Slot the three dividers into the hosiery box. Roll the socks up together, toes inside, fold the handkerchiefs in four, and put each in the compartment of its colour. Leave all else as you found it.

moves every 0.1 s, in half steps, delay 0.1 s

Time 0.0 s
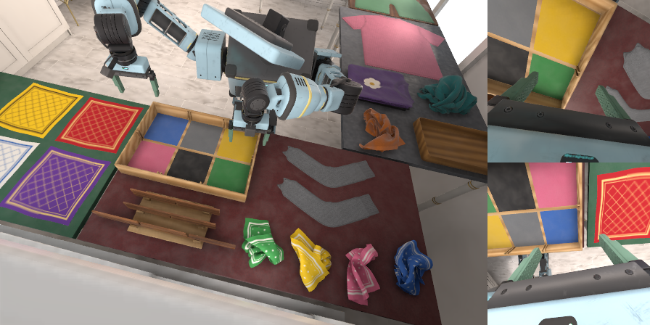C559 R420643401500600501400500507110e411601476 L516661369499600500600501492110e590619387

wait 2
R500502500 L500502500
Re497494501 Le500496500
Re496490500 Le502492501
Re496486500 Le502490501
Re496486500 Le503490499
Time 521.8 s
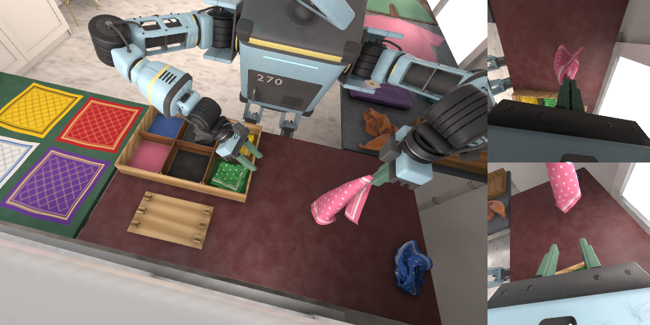C559 R525648338574559469462499408041e420592394 L585608308500600500466500406002e649576343

R538500489494504483500 L460486560499488502500
R536500490494504483500 L459486563500488500500
R533500491493502484500 L459486561502488501500
R526500493494502487500 L466490549502490501500
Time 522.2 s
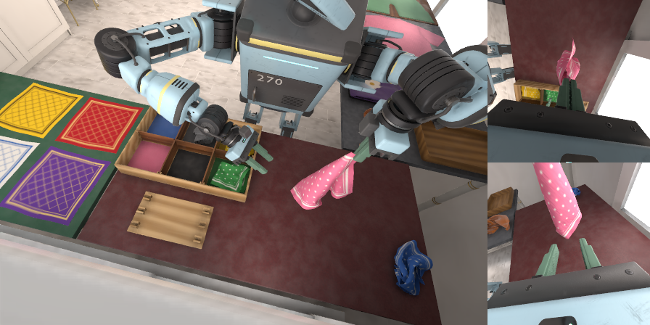C559 R533648336580548465460500408041e423598390 L576605322500600500475500403002e647572344

R519500495497502490500 L478494534502494501500
R510498495498502495500 L489496517
hold
hold
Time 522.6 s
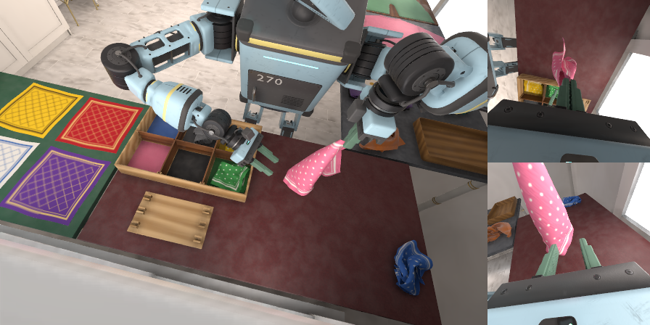C559 R537648335583542463459500409041e423607388 L572604328500600500478500402002e645570343

hold
hold
hold
hold
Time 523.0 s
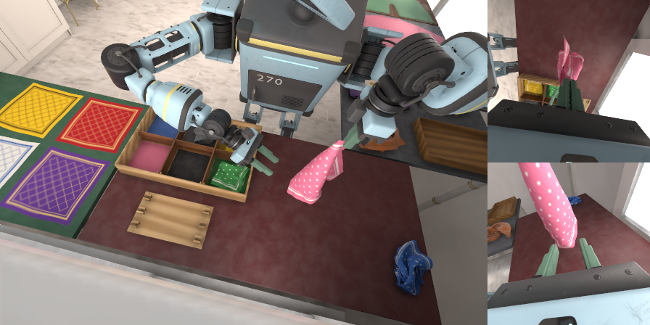C559 R537648335583542463459500409041e423608389 L572604328500600500478500402002e644570343

hold
hold
hold
hold
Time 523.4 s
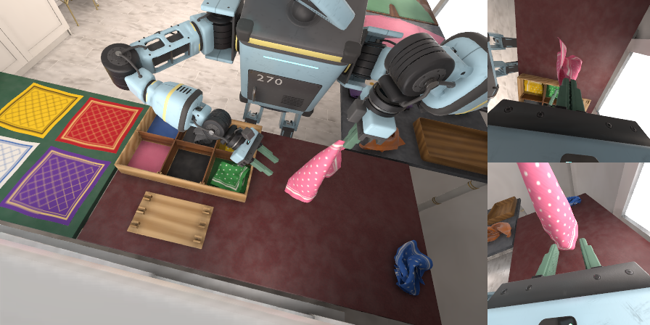C559 R537648335582542463459500409041e423608389 L572604328500600500478500402002e644570343

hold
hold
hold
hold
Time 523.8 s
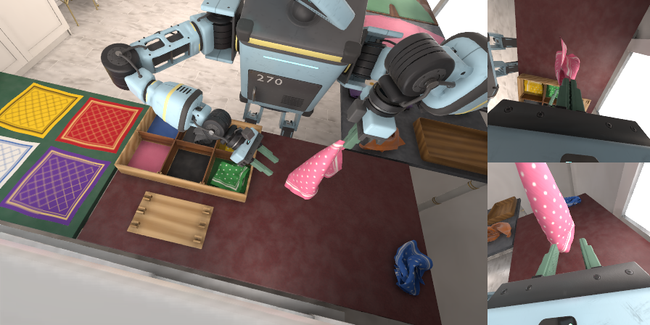C559 R537648335582542463459500409041e423608389 L572604328500600500478500402002e644570343

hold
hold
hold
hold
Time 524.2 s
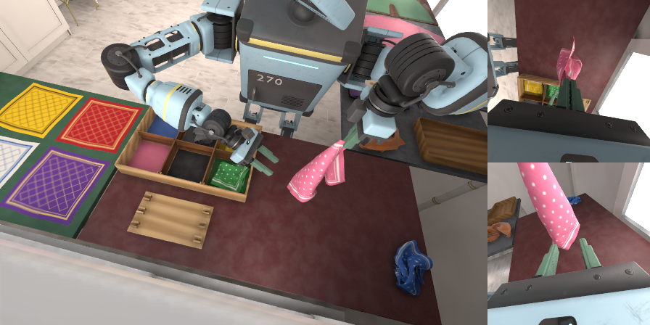C559 R537648335582542463459500409041e423608389 L572604328500600500478500402002e644570343

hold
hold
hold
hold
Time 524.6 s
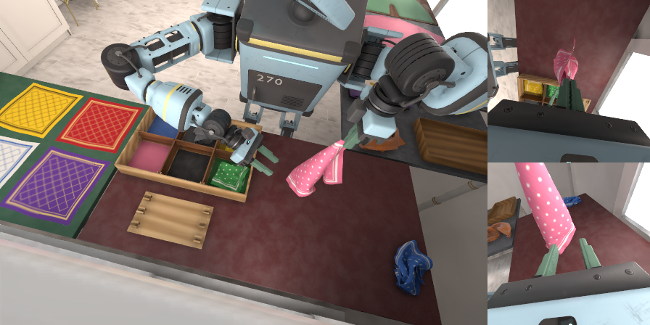C559 R537648335582542463459500409041e423608389 L572604328500600500478500402002e644570343

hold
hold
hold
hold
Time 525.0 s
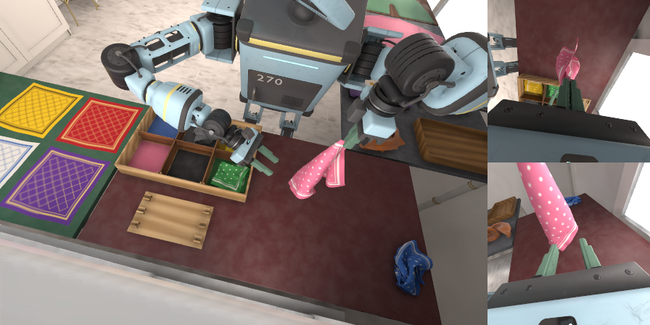C559 R537648335582542463459500409041e423608389 L572604328500600500478500402002e644570343

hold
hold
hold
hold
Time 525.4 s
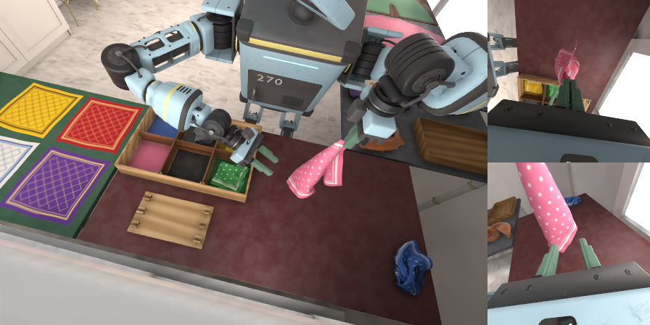C559 R537648335582542463459500409041e423608389 L572604328500600500478500402002e644570343

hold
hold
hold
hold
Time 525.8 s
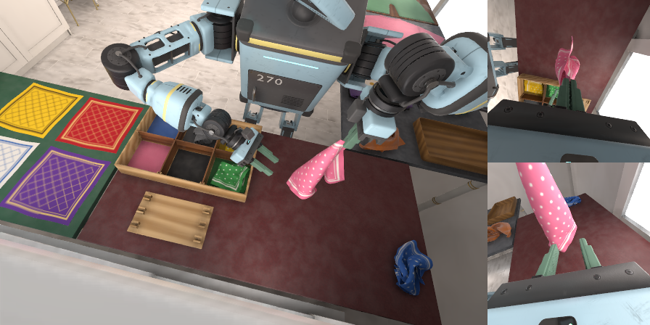C559 R537648335582542463459500409041e423608389 L572604328500600500478500402002e644570343

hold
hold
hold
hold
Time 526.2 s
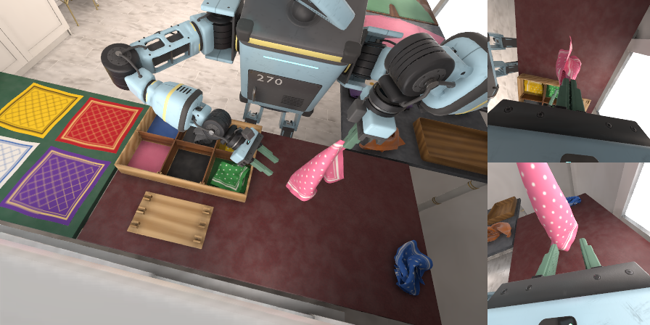C559 R537648335582542463459500409041e423608389 L572604328500600500478500402002e644570343

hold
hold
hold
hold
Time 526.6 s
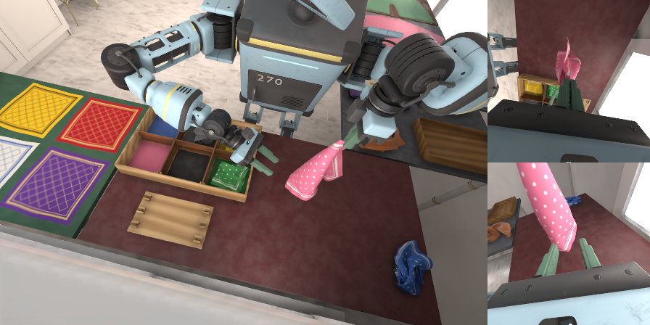C559 R537648335582542463459500409041e423608389 L572604328500600500478500402002e644570343

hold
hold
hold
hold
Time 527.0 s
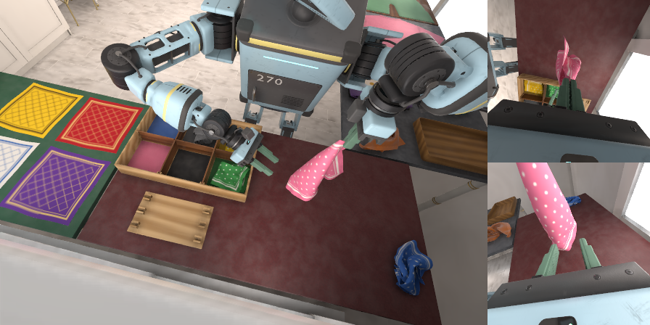C559 R537648335582542463459500409041e423608389 L572604328500600500478500402002e644570343

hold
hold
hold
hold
